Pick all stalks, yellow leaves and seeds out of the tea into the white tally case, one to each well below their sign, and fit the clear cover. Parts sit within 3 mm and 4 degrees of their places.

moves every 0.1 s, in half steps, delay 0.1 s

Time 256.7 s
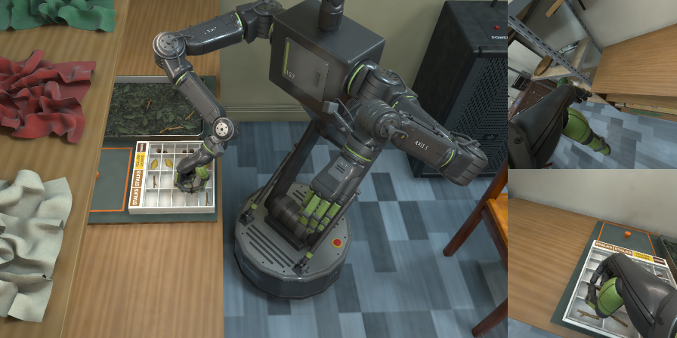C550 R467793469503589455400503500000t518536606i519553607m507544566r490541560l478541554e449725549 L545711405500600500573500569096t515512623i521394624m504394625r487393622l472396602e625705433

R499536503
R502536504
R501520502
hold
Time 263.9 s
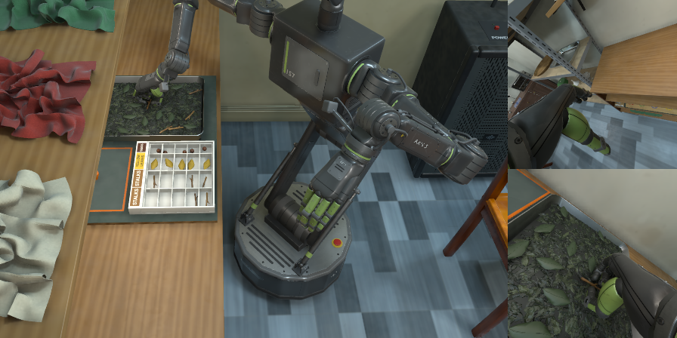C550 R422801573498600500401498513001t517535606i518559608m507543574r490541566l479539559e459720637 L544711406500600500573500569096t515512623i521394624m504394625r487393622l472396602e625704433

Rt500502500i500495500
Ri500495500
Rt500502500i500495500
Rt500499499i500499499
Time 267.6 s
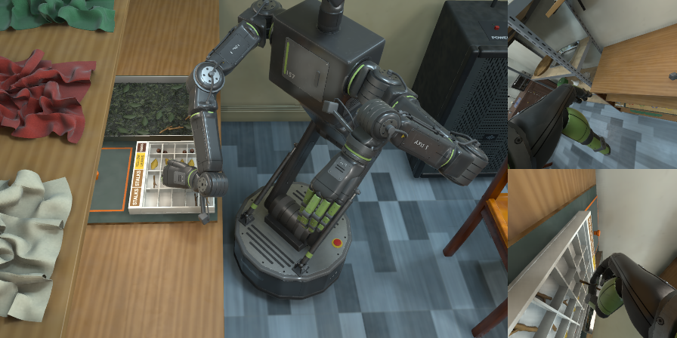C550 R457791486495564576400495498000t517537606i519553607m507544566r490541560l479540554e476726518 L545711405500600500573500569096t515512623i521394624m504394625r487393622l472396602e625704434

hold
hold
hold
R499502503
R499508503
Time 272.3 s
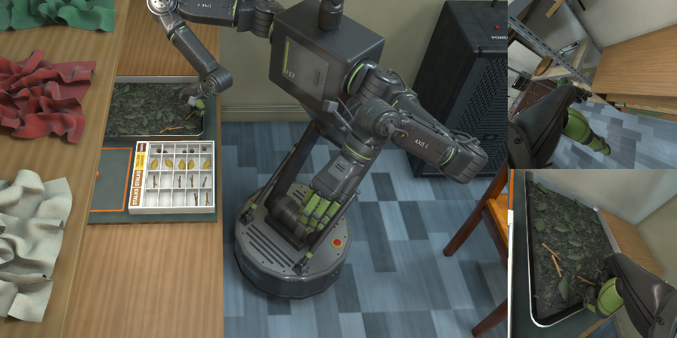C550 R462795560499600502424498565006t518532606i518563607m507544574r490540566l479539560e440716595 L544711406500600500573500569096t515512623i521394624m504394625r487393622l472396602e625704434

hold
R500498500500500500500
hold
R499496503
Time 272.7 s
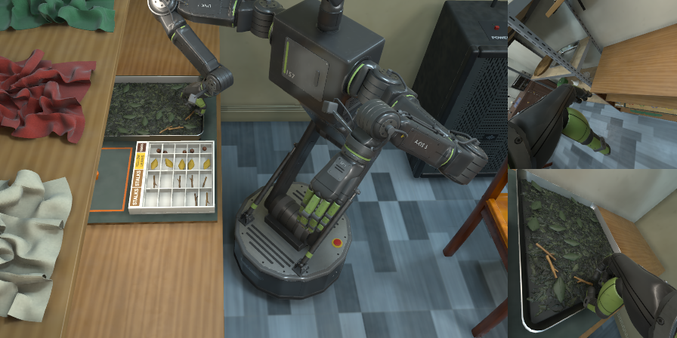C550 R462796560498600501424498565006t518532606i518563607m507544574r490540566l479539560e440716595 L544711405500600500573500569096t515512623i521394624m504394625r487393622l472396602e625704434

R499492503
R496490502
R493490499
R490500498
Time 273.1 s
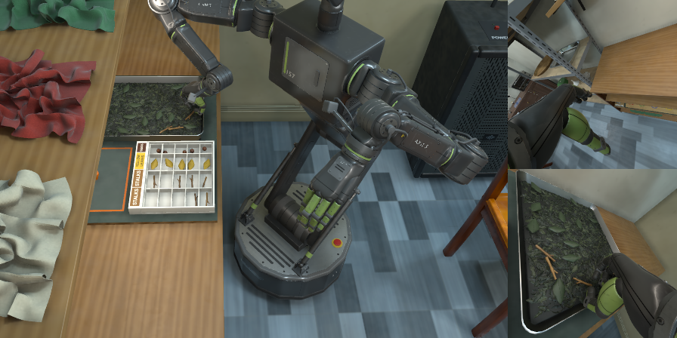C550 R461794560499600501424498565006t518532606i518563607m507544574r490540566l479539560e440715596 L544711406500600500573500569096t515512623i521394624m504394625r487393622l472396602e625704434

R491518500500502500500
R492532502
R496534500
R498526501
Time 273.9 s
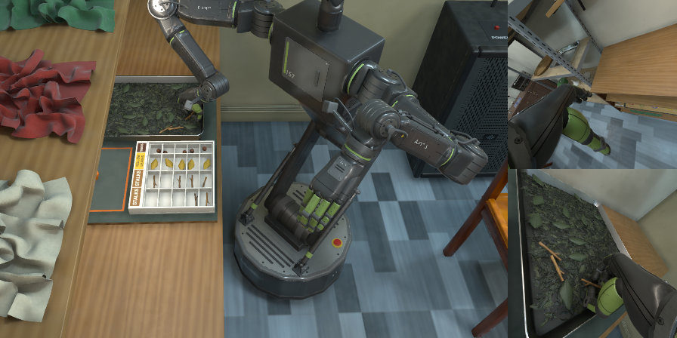C550 R459801560499600502425498566006t518532606i518563607m507544574r490540566l479539560e440719595 L544711406500600500573500569096t515512623i521394624m504394625r487393622l472396602e625704434

R501502502
R501506502
R501498502
Rt500499501
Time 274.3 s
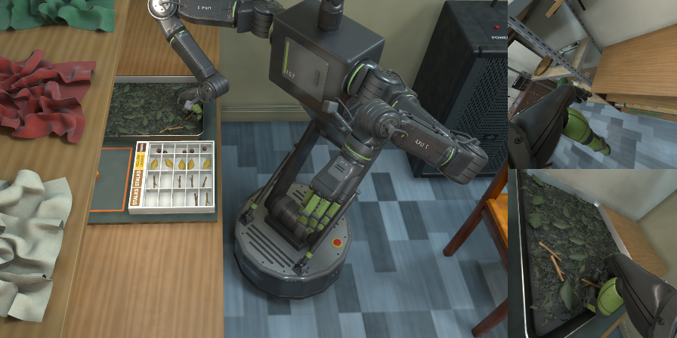C550 R459802560498600502425498566006t517532605i518562607m507544574r490540566l479539560e440719595 L545711406500600500573500569096t515512623i521394624m504394625r487393622l472396602e625704434

hold
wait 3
Rt500502500i500498500
R500498500t500505500i500496500
Ri500496500
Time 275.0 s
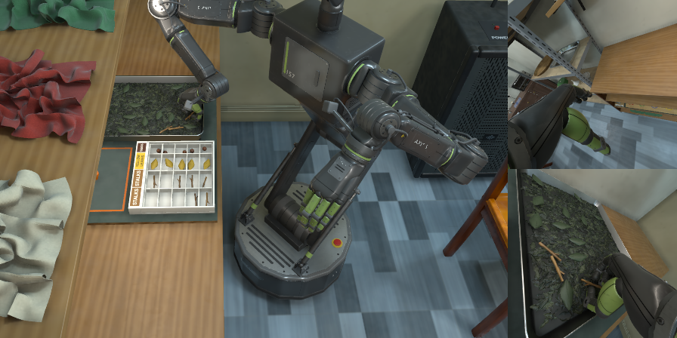C550 R459801560499600502425498566005t517532606i518562607m507544574r490540566l479539560e440719595 L544711406500600500573500569096t515512623i521394624m504394625r487393622l472396602e625704434

Ri500496500
Ri500496500
Rt500501500i500495500
Rt500496500i500495500
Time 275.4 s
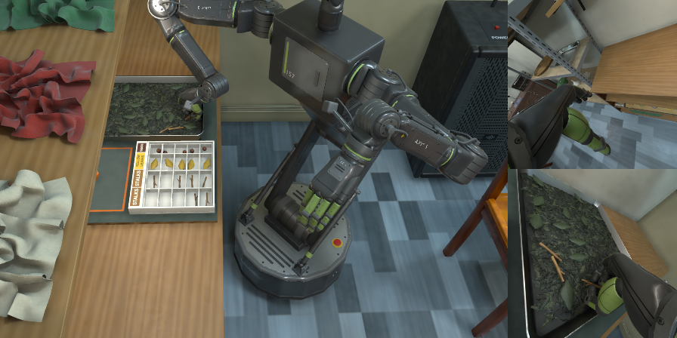C550 R459801560499600502425498566000t517536606i519557608m507544574r490540566l479539560e440719594 L544711406500600500573500569096t515512623i521394624m504394625r487393622l472396602e625704434

Rt500496500i501495500
Rt500501499i500499499
Rt500504499i500499499m500500497r500500497l500500498
Rt500505499
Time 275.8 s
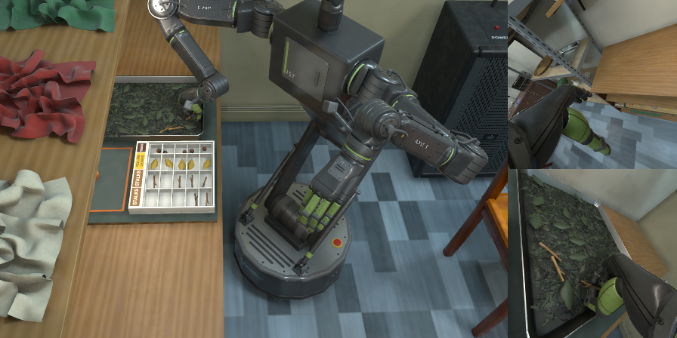C550 R459801560499600502425498566000t517535606i519552607m507544574r490540566l479539560e440719594 L544711406500600500573500569096t515512623i521394624m504394625r487393622l472396602e625704434

Rm500500497l500500497
R502496499500498500500i500498499m500500497r500500497
R498480487504496498500m500500497l501500498
R495462471508492494500i501497498m500500497r499501497l501501498
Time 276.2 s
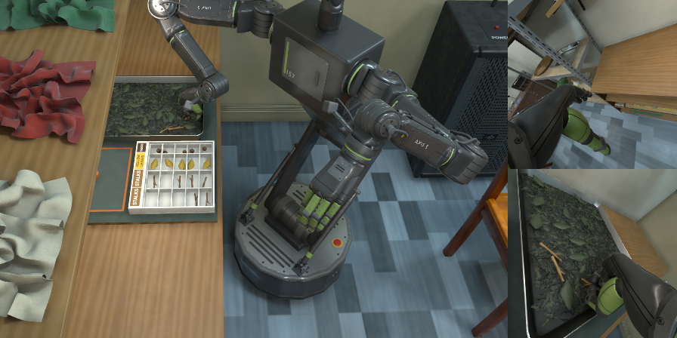C550 R459801559499600502424498565000t517537606i519553608m507544570r491540562l479539556e440718593 L544711406500600500573500569096t515512623i521394624m504394625r487393622l472396602e625704434

R489452443515486489500m500500497l500501498
R484454421522478485500
R482472402528474484500
R481490390532472483500
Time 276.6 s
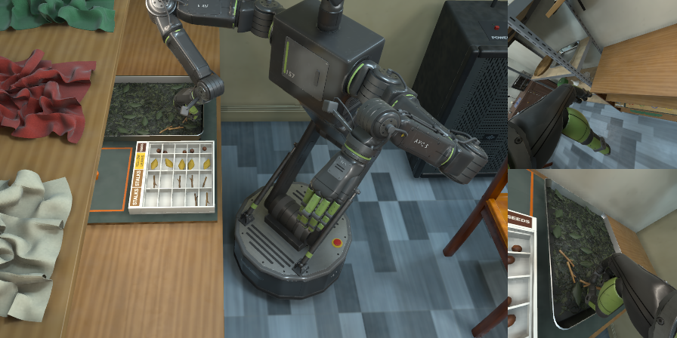C550 R457791546506599515416497554000t517537606i520553607m507544567r490541559l478540554e440711579 L544711406500600500573500569096t515512623i521394624m504394625r487393622l472396602e625704434

R482500387532470485500e525494371
R482500389533470486500e540482366
R482498387534470488500e551492369
R482498387533470491500e560514376
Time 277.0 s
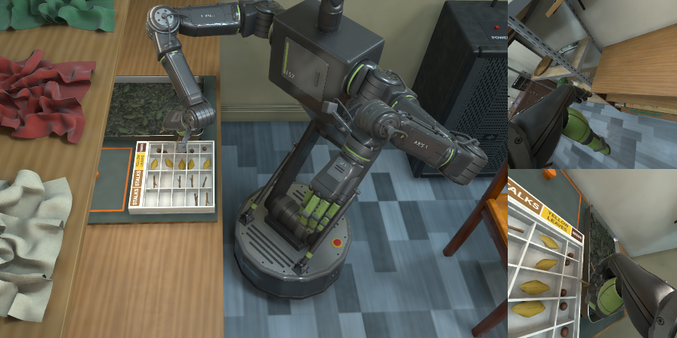C550 R453791521511590542406496534000t517537606i520553607m507544566r490541559l478540554e448709550 L544711405500600500573500569096t515512623i521394624m504394625r487393622l472396602e625704434

R483502391534470493500
R482502393535470494500
R482500398532472498500e584564407 Le497500499
R486500411529474501500e583580427
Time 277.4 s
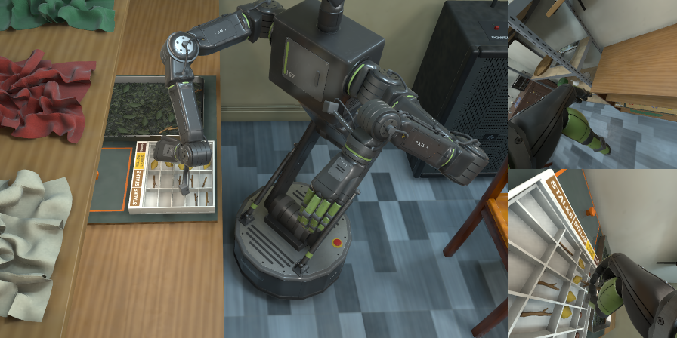C550 R449791497505575566401496511000t517537606i520553607m507544566r490541559l478540554e465718527 L545711405500600500573500569096t515512623i521394624m504394625r487393622l472396602e625704434

R491502440521482501500e569568449
R493500466512488503500e553542466
R494500487505494502500t501503499i500498500r500501499e528526484
Re511512495
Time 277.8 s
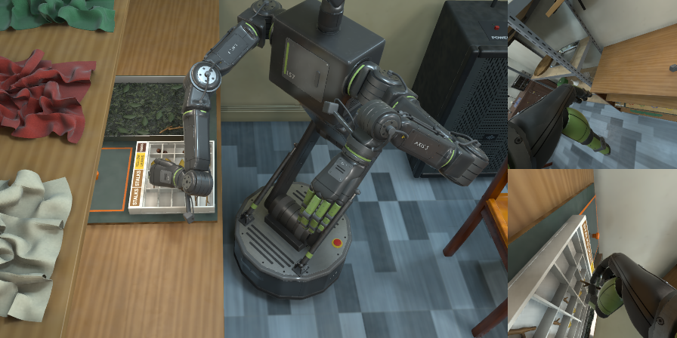C550 R447791485496564576400495499000t517537606i520553607m507544566r490541559l478540554e476729519 L545711405500600500573500569096t515512623i521394624m504394625r487393622l472396602e625704434

hold
hold
hold
Rt500504498i500497498
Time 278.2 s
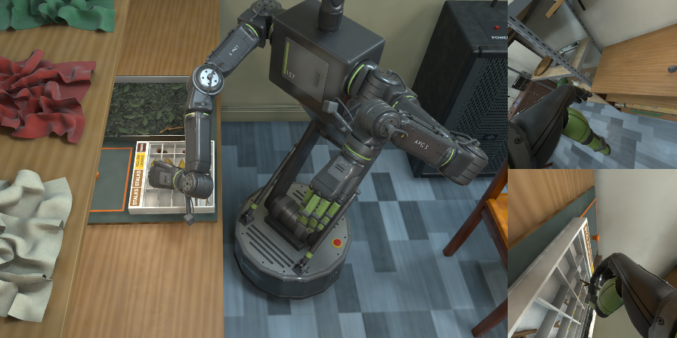C550 R447791485496564576400496499000t518537606i519553608m507544566r490542559l478540554e476729519 L544711406500600500573500569096t515512623i521394624m504394625r487393622l472396602e625704434

hold
R500502504
R499510503
R499518503e513524498
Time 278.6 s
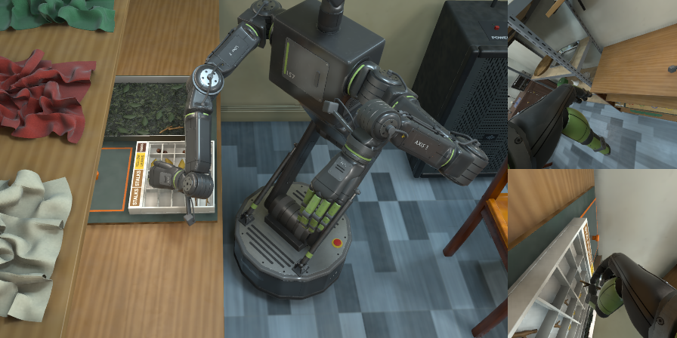C550 R447792485496564576400495499000t517537606i519553608m507544566r490542559l478540554e476730519 L545711405500600500573500569096t515512623i521394624m504394625r487393622l472396602e625704434

R502520504500498500500e510530497
R500520504e510528497
R499518503e514524498
R501512502e513520496
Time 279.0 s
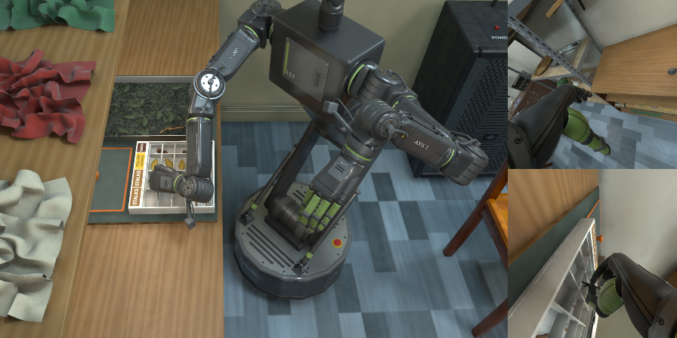C550 R447797485496564576400495498000t517537606i519553608m507544566r490542559l478540554e478735519 L545711405500600500573500569096t515512623i521394624m504394625r487393622l472396602e625704434

R502506504
hold
hold
hold
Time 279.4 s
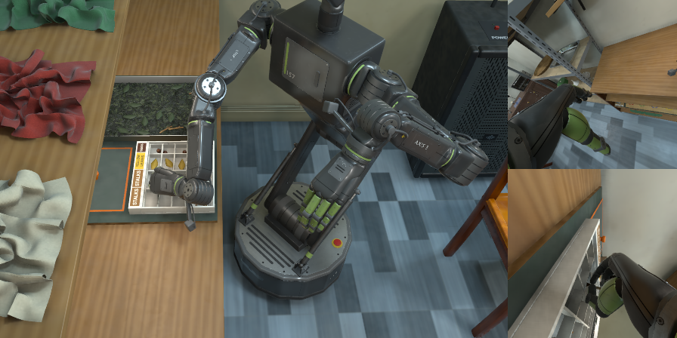C550 R447798485495564576400495498000t517537606i519553608m507544566r490542559l478540554e478736519 L545711405500600500573500569096t515512623i521394624m504394625r487393622l472396602e625704434

Rt500502499i500498499
Rt501500500i500499500
Rt500498500i500502500
Rt500495501i499505500
Rt500493501i499510500m500500502r500500502l500500501
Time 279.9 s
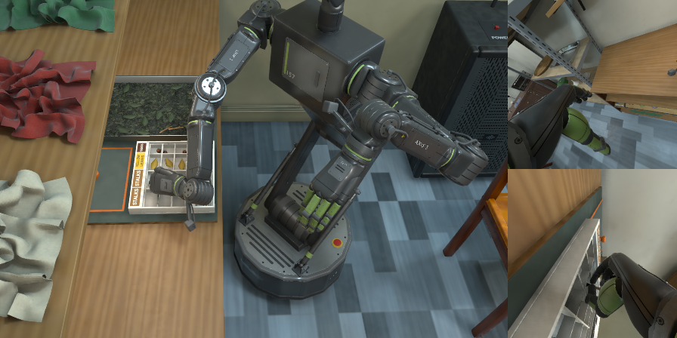C550 R447798485495564576400495498000t517535606i519555608m507544566r490542559l478540554e478736519 L545711405500600500573500569096t515512623i521394624m504394625r487393622l472396602e625704434

Rt500496500i499508500m500501503l500500502
Rm499501504
Rm499499505r500500502l500500502
Rm500500502
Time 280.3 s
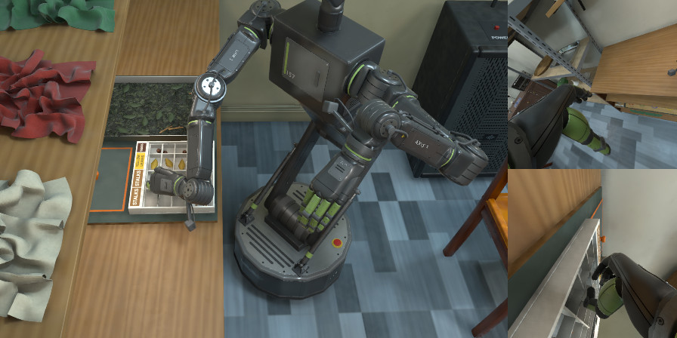C550 R447798485495564576400495498007t517531607i518563608m506544571r490542561l478540556e478736519 L545711405500600500573500569096t515512623i521394624m504394625r487393622l472396602e625704434

Rm500500502r500500502l500500502
R500496504m500500502r500500502
R500492504r500500502
R502486504r500500502l501500501
R502482504m500500501e496502502
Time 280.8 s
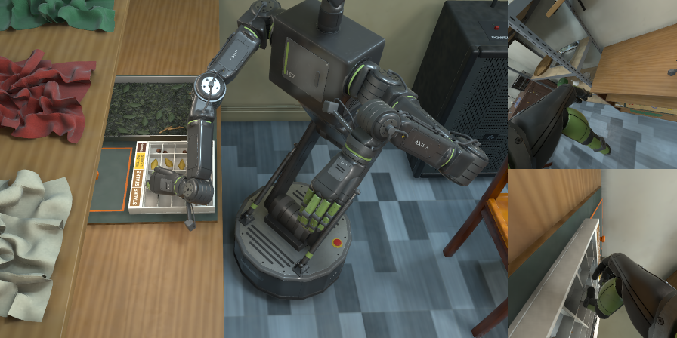C550 R447797485495564576400495498007t517531606i518563608m506544574r490542564l478540558e477735519 L545711405500600500573500569096t515512623i521394624m504394625r487393622l472396602e625704434

R500482509498504501500r500499501l501499501e492500502
R500486518498512501500r500499501e494490501
R500488529496524500500e492476502
R502488546491538500500e478464506
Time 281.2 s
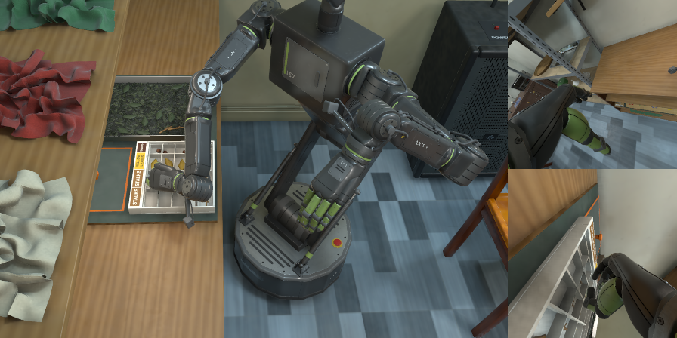C550 R447795487500565576400495504007t517531606i518563608m506543574r490541565l479539559e475733521 L545711405500600500573500569096t515512623i521394624m504394625r487393622l472396602e625704434

R503490558489548501500e469456515
R505494566488556503500e463460524
R505496571487560504500e455464530
R508496572487560504500e446470546
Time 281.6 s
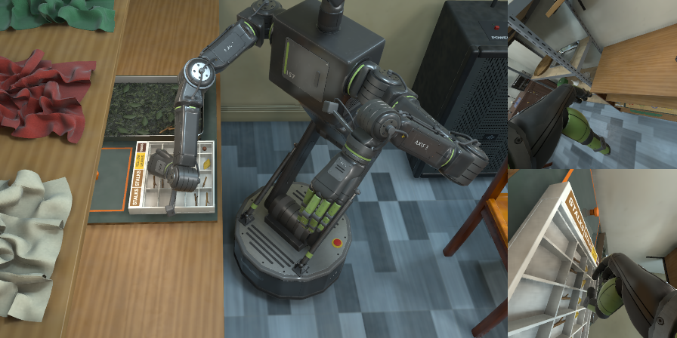C550 R449794499525571565409495541007t517531606i518563608m506543574r490541566l479539559e465723526 L545711405500600500573500569096t515512623i521394624m504394625r487393622l472396602e625704434

R509496571489562505500e445478557
R510498573490562507500
R511498570491562509500
R514496566491562509500e451482574 Le497498499
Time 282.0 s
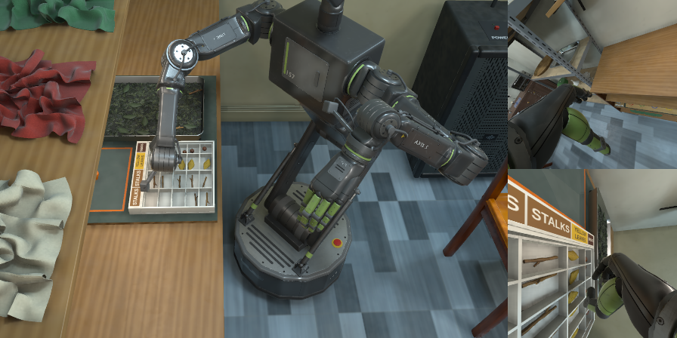C550 R452794513546578543436495577007t517531606i518563608m506543574r490541566l479539559e452719541 L544711405500600500573500569096t515512623i521394624m504394625r487393622l472396602e625704434

R514498566494562510500e457480578 Le497498499
R516498566494560512500
R515500564494562512500
R515498559496562511500
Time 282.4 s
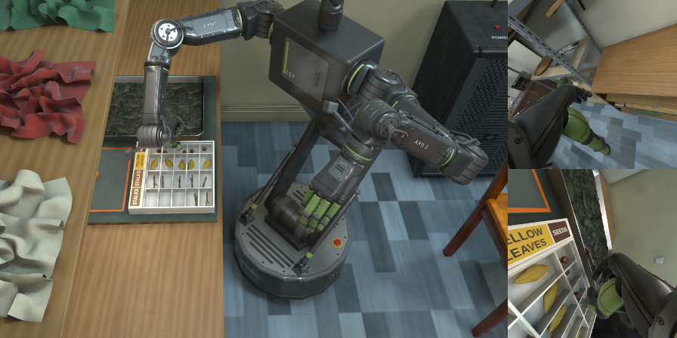C550 R455793525552584516478496597007t517531606i518563608m506543574r490541566l479539559e443715560 L545711405500600500573500569096t515512623i521394624m504394625r487393622l472396602e625704434

R515498559499560512500
R516498557501560511500
R515498555501562511500
R514498553503560512500
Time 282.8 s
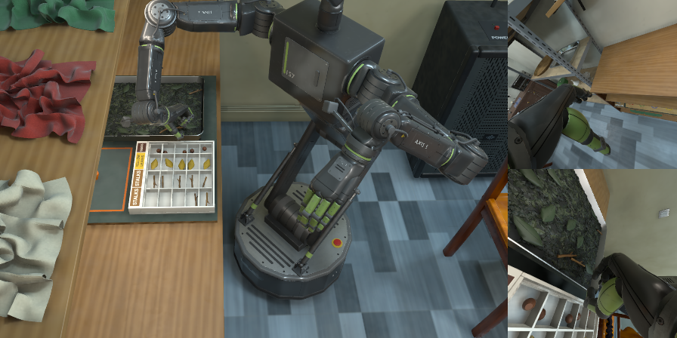C550 R458793537546588492524496597007t517531606i518563608m506543574r490541566l479539559e440713582 L544711406500600500573500569096t515512623i521394624m504394625r487393622l472396602e625704434

R513498551505560511500
R513498549504560509500e510512599
R512498548506560508500e517516601
R509500547509560509500e523510595
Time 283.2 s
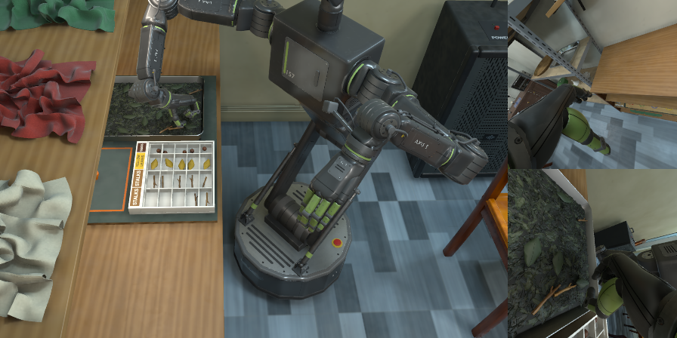C550 R460793547531592477565497576007t517531606i518563608m506543574r490541566l479539559e442714603 L544711406500600500573500569096t515512623i521394624m504394625r487393622l472396602e625704434

R508498545511560508500
R507496543510560506500
R505498544509560505500
R503498543511560504500
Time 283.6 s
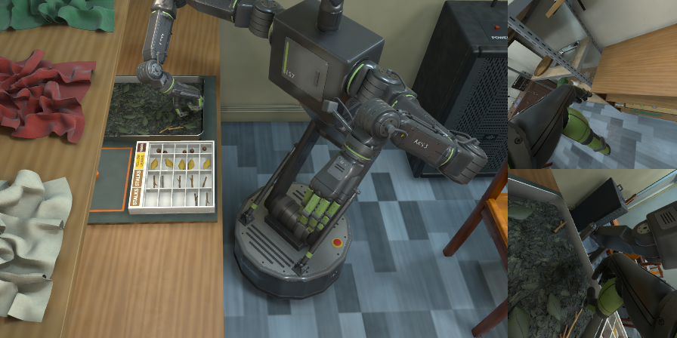C550 R461793556514595474592497539007t517531606i518563608m506543574r490541566l479539559e449716623 L544711406500600500573500569096t515512623i521394624m504394625r487393622l472396602e625704434

R500498542512560503500
R500498542512560501500
R498500543513560498500
R497498544513560498500
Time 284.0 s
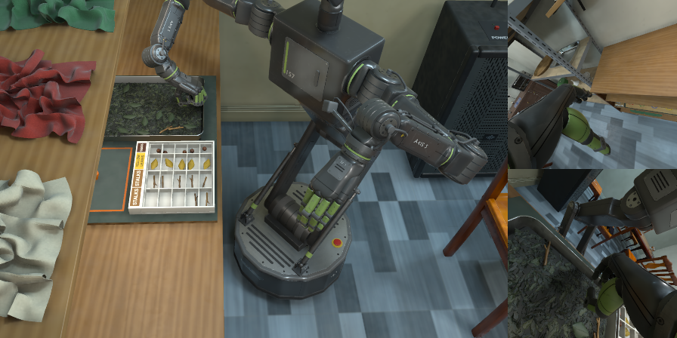C550 R460793565501598479600497494007t517531606i518563608m506543574r490541566l479539559e461719639 L544711406500600500573500569096t515512623i521394624m504394625r487393622l472396602e625704434

R496498546512560497500
R494498547511560495500
R492498548511560495500
R492500548510558493500
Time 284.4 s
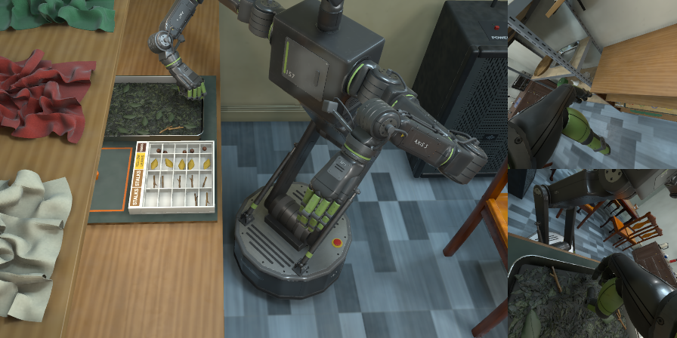C550 R458793576497599489586497450007t517531606i518563608m506543574r490541566l479539559e475722651 L544711406500600500573500569096t515512623i521394624m504394625r487393622l472396602e625704433

R491502546510556493500
R489504543507552492500
R493508537505542493500
R497510526505528496500
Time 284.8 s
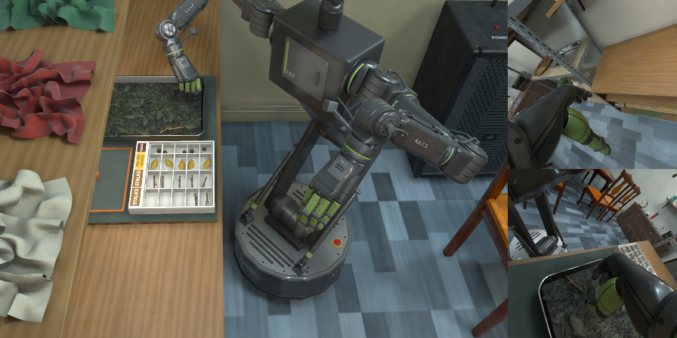C550 R456794586500600496559497419007t517531606i518563608m506543574r490541566l479539559e487723657 L544711406500600500573500569096t515512623i521394624m504394625r487393622l472396602e625704433

R498506514504516498500
R498502505500506500500
hold
hold
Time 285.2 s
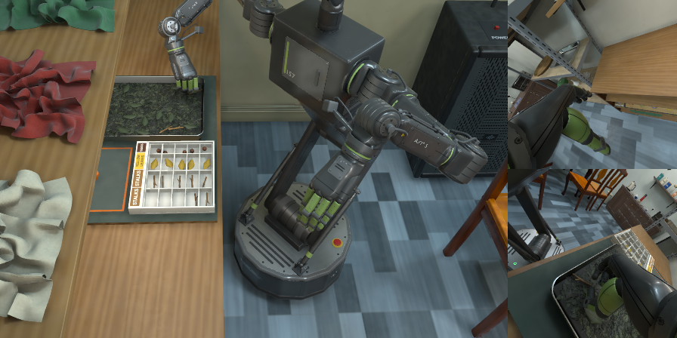C550 R456796589501600498550498413007t517531606i518563608m506543574r490541566l479539559e489722658 L544711406500600500573500569096t515512623i521394624m504394625r487393622l472396602e625704433

hold
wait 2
R501498497
hold
R501500497
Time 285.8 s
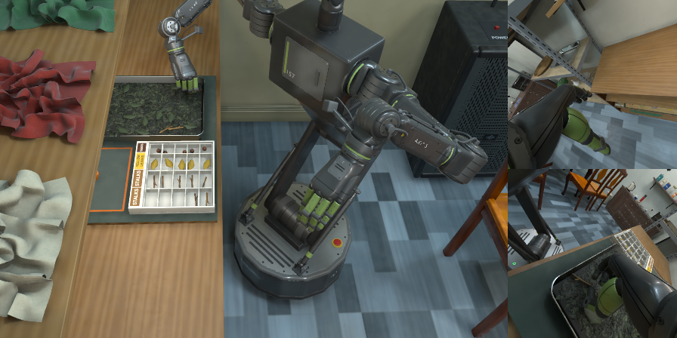C550 R456796588501600498550498414007t517531606i518563608m506543574r490541566l479539559e489722658 L544711406500600500573500569096t515512623i521394624m504394625r487393622l472396602e625704434

hold
hold
R502508499
R503520496e495504498
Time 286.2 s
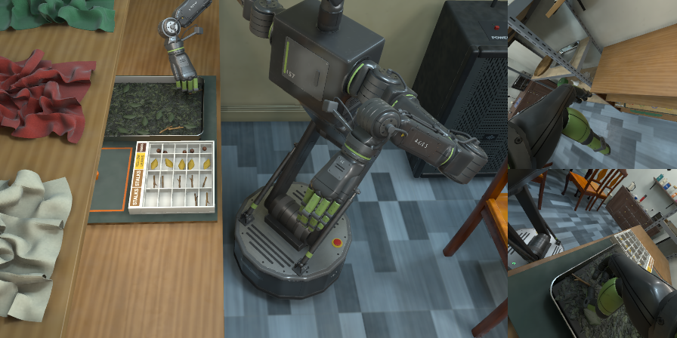C550 R456797588501600498550498414007t517531606i518563608m506543574r490541566l479539559e488722658 L544711406500600500573500569096t515512623i521394624m504394625r487393622l472396602e625704434

R505526496e491506495
R503522496e491504495
R501512497
R502504499500502500500
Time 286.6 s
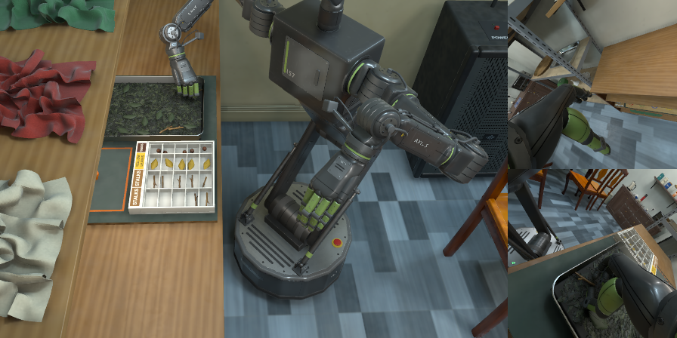C550 R456801587501600498550498414007t517531606i518563608m506543574r490541566l479539559e486723657 L544711406500600500573500569096t515512623i521394624m504394625r487393622l472396602e625704434

hold
hold
R500500500t500505500i500495500
R500498500
hold
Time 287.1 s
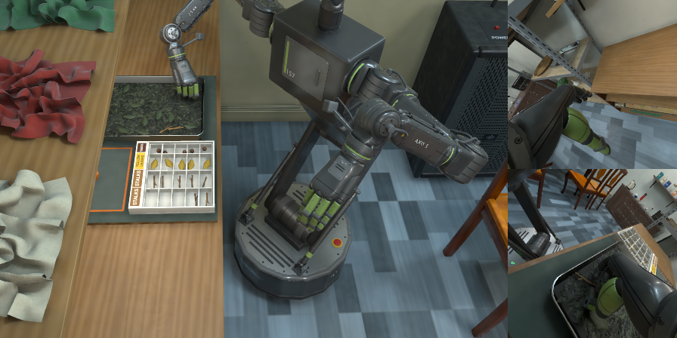C550 R456801587501600498549498413002t517535606i518559608m506543574r490541566l479539559e486723657 L544711406500600500573500569096t515512623i521394624m504394625r487393622l472396602e625704434

Ri501495500
hold
Rt500501500i500495500
Rt500502500i500496500
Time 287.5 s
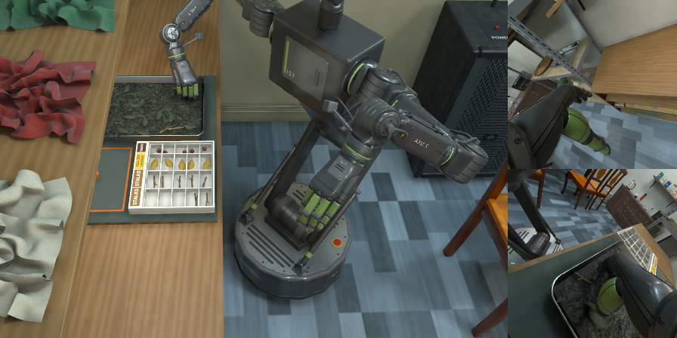C550 R456801587501600498549498413000t517536606i519555608m506544574r490541566l479539559e486723657 L544711406500600500573500569096t515512623i521394624m504394625r487393622l472396602e625704434

Rt500503500
Rt501500499i500499499
Rt501501498i501498498m500500497r500500498l500500498
Rr500500497
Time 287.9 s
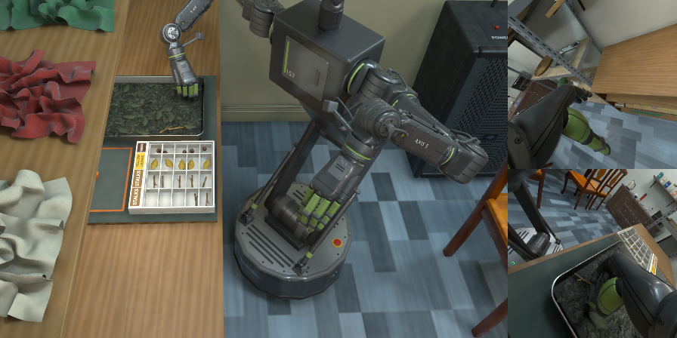C550 R456801587501600498549498413000t517537606i519553608m506544574r490541565l479539559e486723657 L544711406500600500573500569096t515512623i521394624m504394625r487393622l472396602e625704434

Rt500503499i500497499m500500497l501500497
R502498499500498500500m500500497r500500497
R501492493500492500500i500497499m500500497r500500497l500500498
R499484485498482501500m500500497l500501498
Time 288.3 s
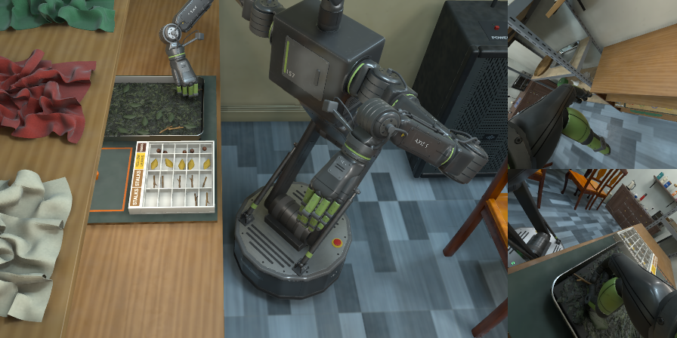C550 R456801587501600498551498414000t517537606i519553608m506544570r490541562l479539556e486723657 L544711406500600500573500569096t515512623i521394624m504394625r487393622l472396602e625704434

R499472474497470504500m500500497r500501498
R498462463495458504500
R500456453495446504500
R498458450494440505500
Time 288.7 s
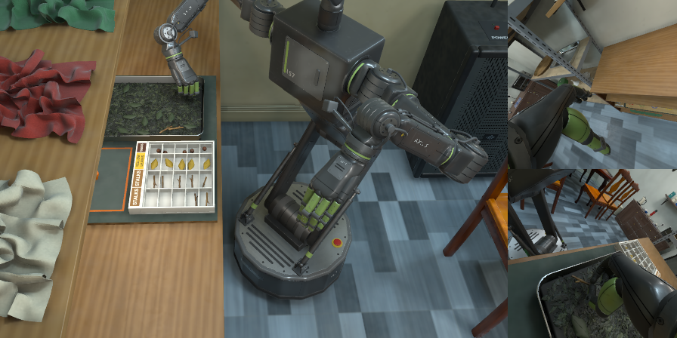C550 R456793579499600495575497434000t517537606i519553608m506544566r490541560l479540554e476722652 L544711406500600500573500569096t515512623i521394624m504394625r487393622l472396602e625704434

R498468450493440503500
R496478451494440501500
R495488453494440501500
R495496453491440500500
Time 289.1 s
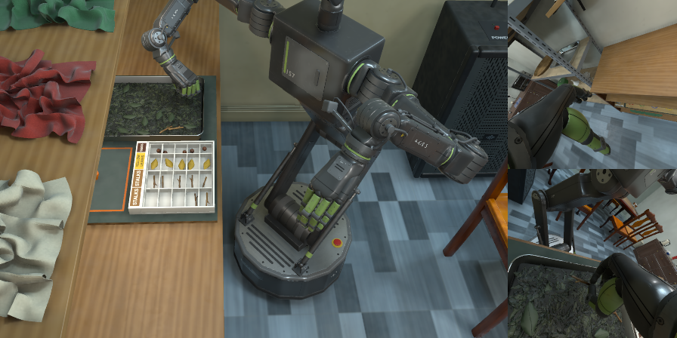C550 R455788569501599490595496469000t517537606i519553608m506544566r490541560l479540554e460719639 L544711406500600500573500569096t515512623i521394624m504394625r487393622l472396602e625704434

R495498453491440500500
R495498453493438499500e443484417 Le500502500
R494498454493438499500e448484414
R492498455493440499500e457488414
